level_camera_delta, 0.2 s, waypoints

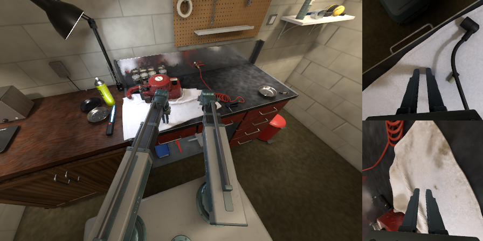R 151 644 708, 1 79 62, -19 61 -77, 14. L -109 695 560, 0 100 0, -99 0 12, 14. Camera 714, 0 77 63, 100 0 0

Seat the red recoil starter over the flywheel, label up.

R500504500 L500503500
